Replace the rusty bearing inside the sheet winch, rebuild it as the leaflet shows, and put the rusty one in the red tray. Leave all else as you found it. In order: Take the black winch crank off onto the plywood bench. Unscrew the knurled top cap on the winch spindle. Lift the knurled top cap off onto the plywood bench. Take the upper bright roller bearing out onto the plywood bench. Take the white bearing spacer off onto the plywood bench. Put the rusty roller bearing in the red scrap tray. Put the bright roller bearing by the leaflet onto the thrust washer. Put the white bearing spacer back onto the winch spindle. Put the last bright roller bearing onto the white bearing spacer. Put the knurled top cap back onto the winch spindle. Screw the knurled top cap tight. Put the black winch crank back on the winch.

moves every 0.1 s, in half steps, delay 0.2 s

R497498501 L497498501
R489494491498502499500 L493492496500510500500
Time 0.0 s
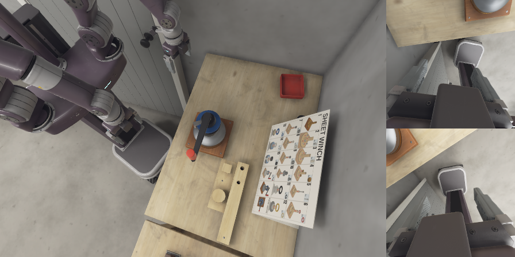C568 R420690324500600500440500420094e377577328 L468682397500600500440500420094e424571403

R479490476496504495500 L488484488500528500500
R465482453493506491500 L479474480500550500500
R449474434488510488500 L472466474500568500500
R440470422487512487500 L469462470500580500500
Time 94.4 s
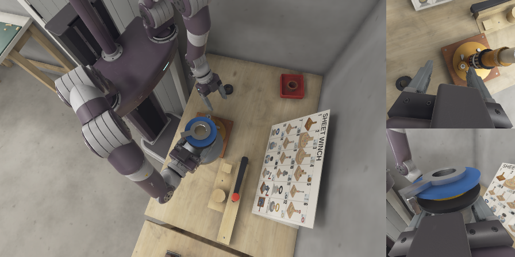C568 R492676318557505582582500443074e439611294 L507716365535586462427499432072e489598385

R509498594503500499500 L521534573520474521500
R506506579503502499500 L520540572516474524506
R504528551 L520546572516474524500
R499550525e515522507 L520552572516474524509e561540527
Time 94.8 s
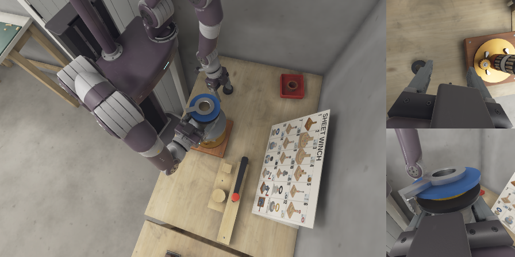C568 R495676339558503581581500442074e447608304 L513722380527594480442499419072e496598392

R497564505e522568487 L519556570515474525500
R496570500 L516558566513474524500
R497570501 L513548557509478520500
R496566502 L509534543506482513500
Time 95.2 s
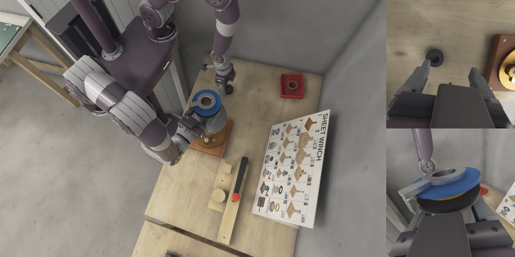C568 R496687346559502581581501441074e452617305 L518733395511599494458499409083e509607400

R496556502 L503518525505490508500
R495542501 L499506509503496502503
R496520500 L497498501
R496504500501500498500
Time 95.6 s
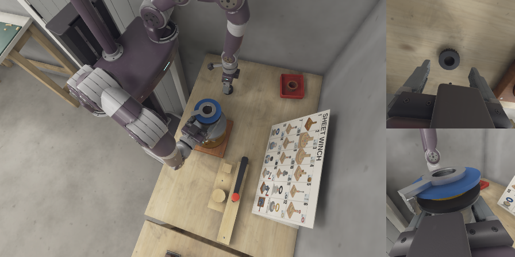C568 R496703346558502581581501441074e455634303 L520742405500600500470500405083e516615406

hold
hold
hold
hold
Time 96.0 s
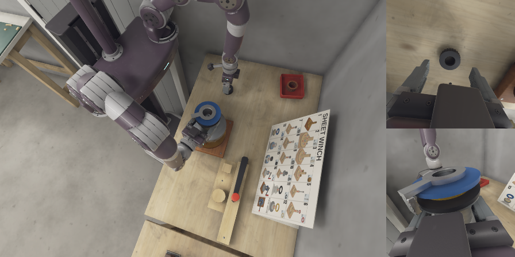C568 R496706346558502581581500442074e455635302 L520742404500600500470500404086e515615405

hold
hold
hold
R497492498 L497498498
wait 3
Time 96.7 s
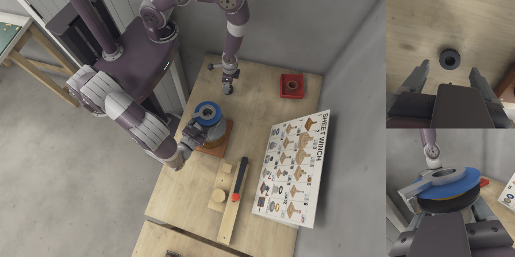C568 R496706346558502581581501442074e455635302 L520742404500600500470500405086e515615405

R496494502
R496498502
R496502502
R496504502
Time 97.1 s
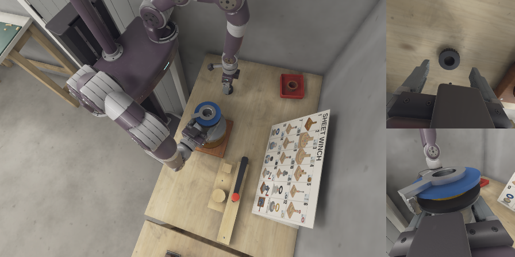C568 R496706346558502581581500442074e455635302 L520742404500600500470500405086e515615405

R496504502
R497504501
R497504501
R497504501
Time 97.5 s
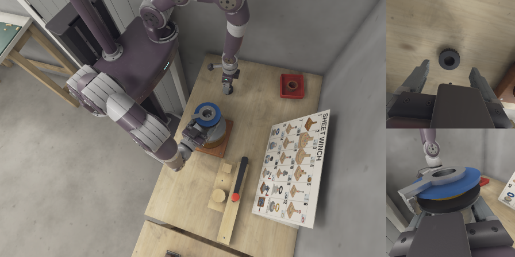C568 R496708346558502581581500442074e455638302 L520742404500600500470500405086e515615405

R497504501
R497504501
R496504502
R496504502
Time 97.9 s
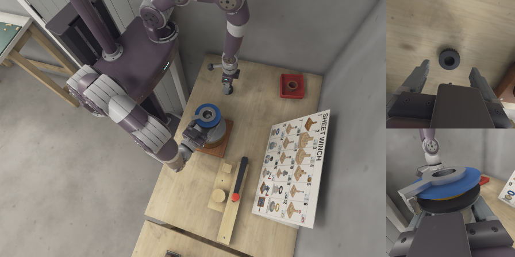C568 R496710346558502581581500442074e455640302 L520742404500600500470500405086e515615405

R497504501
R497504501
R497504501
R497504501
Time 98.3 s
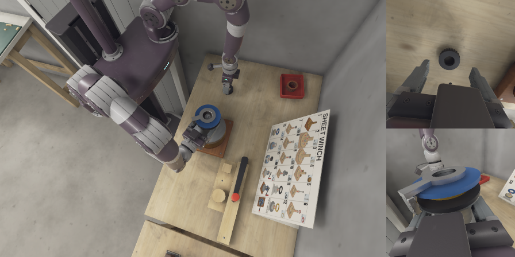C568 R496713346558502581581500442074e455642302 L520742404500600500470500405086e515615405

R497504501
R497506501
R497506501
R497504501
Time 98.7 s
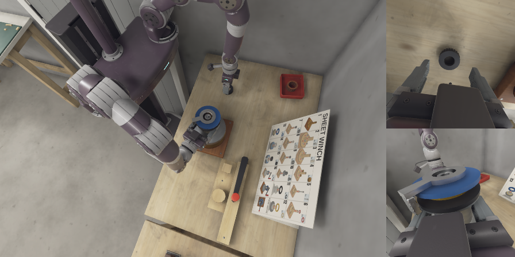C568 R496715346558502581581500442074e455645302 L520742404500600500470500405086e515615405

R496504502
R496504502
R497504501
R497504501
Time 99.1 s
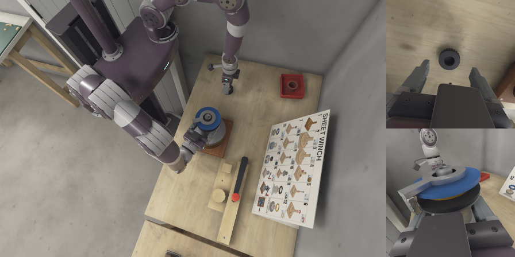C568 R496718346558502581581500442074e455647302 L520742404500600500470500405086e515615405

R497504501
R497504501
R497504501
R497504501
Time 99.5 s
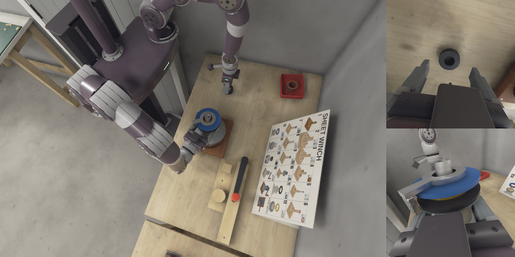C568 R496720346558502581581500442074e455650302 L520742404500600500470500405086e515615405

R497504501
R497504501
R497504501
R497504501
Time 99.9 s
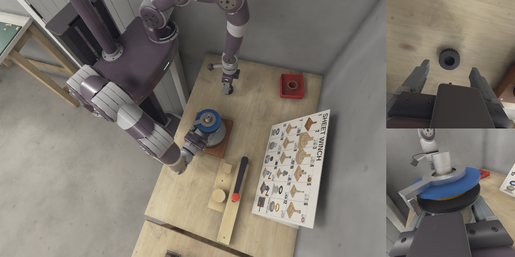C568 R496723346558502581581500442074e455652302 L520742404500600500470500405086e515615405

R497504501
R496506502
R497502501
hold
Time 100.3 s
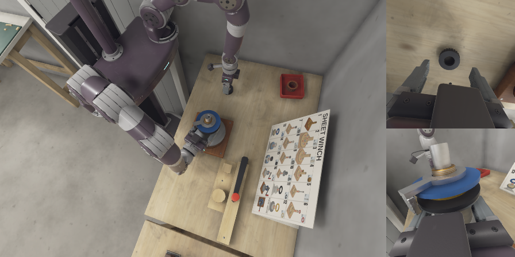C568 R496725346558502581581500442074e455655302 L520742404500600500470500405086e515615405

hold
hold
R497494501501500498500
hold
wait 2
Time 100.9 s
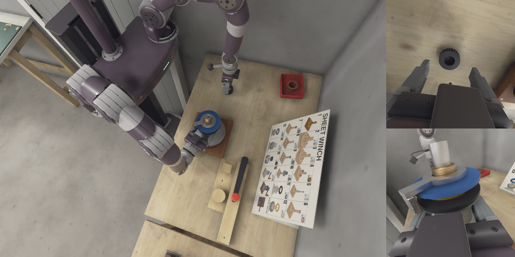C568 R496725346558501581581501442074e455656302 L520742404500600500470500405086e515615405

hold
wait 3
R497498501500500500520 L498514503498500499492
R496498500 L500532504498500499488
R488502486497500501500 L500542504
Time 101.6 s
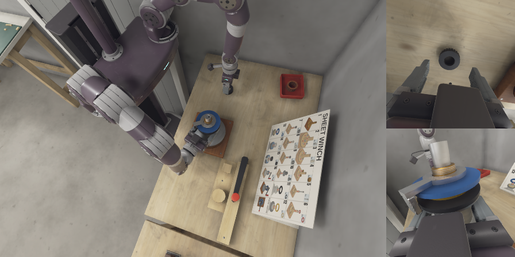C568 R496725346558501581581501442076e455656302 L520742404500600500470500405085e515615405

R476504469 L499544502
R462502451 L498540499500500500500
R453498442 L498532499
R457498446 L498516499
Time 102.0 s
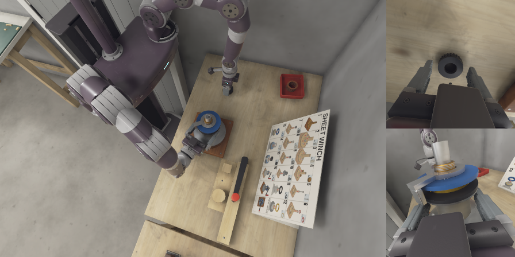C568 R492726341559502581581500441094e452656299 L520751405500600500470500405074e518623405

R466498459 L497504501
R480498479
hold
hold
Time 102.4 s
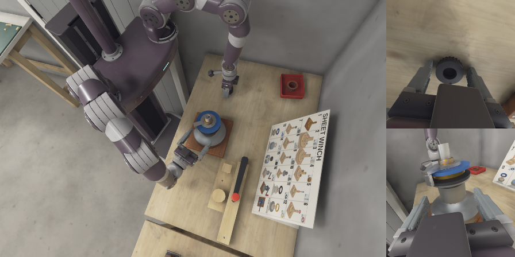C568 R485726331559502581581500441094e444656291 L520755404500600500470500405074e519628405

hold
hold
hold
L499498502500500500460
L499498502500500500460
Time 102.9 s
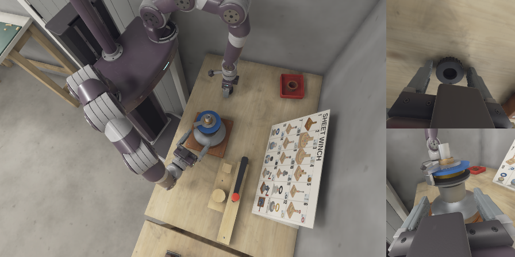C568 R484726331558502581581501442094e443656290 L520755405500600500470500405074e519628405

L499498502500500500460
L497498501500500500490
L497488501500500500490
L499468502500500500490
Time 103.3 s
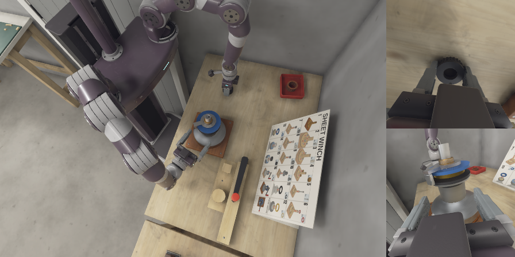C568 R484726331558502581581501442094e443656290 L520755405500600500470500405054e519628405

L500440500
L497416498
L493402489500496500500
L488398477502488501500
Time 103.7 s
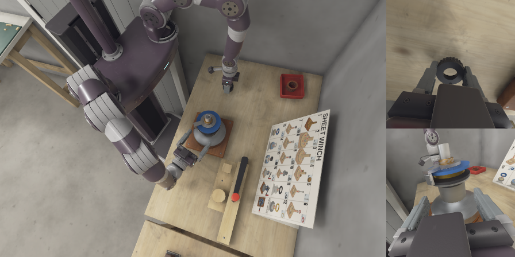C568 R485726331558502581581501442094e443656290 L520746404500600500470500404054e517621405

L481404461501480503500
L475412445501474503500
L470422433499470502500
L468428425500466500500
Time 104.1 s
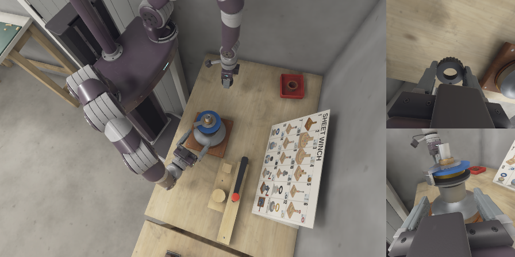C568 R484726331558502581581500442094e443656290 L518725398500600500481500402054e508601403

L467430422500464500500
L467430422499464502500
L465432423499464502500
L465432423499462502500
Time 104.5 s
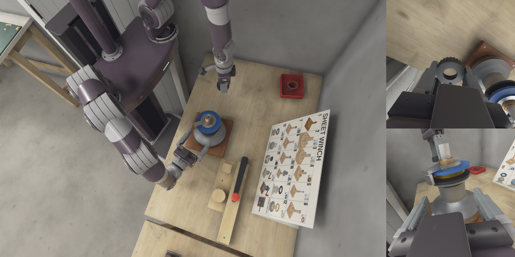C568 R484726331558502581581501442094e443656290 L511710382501600500505500400054e494588396

L467438419499452502500
L464450416499434502500
L465466418499420502500
L469482428499410502500
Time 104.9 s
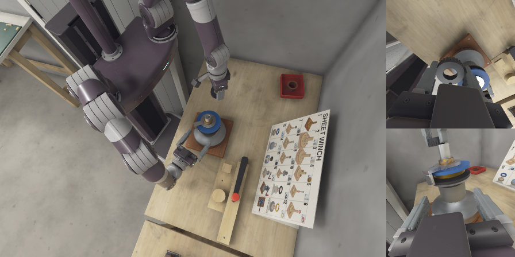C568 R484726331558502581581500442094e443656290 L503696363501600500544500410054e479579391

L474494438497404501500
L474500442498402499500
L475504448498406499500
L480510455500408500500
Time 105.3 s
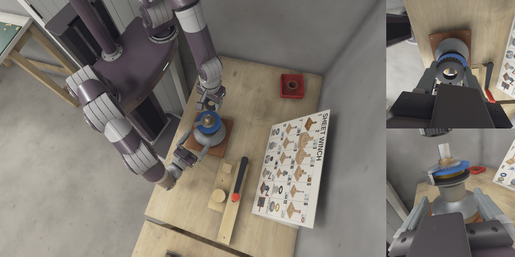C568 R484726330558502581581501442094e443656290 L498694350500600500587500450054e476580386

L486516468500418500500
L494520487498436499500
L498516499498458499500
hold
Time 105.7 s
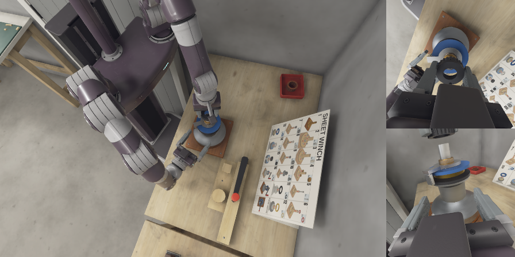C568 R484726330558502581581501442094e443656290 L495696341500600500599500511054e474584380

L498500503
L498498503
hold
hold
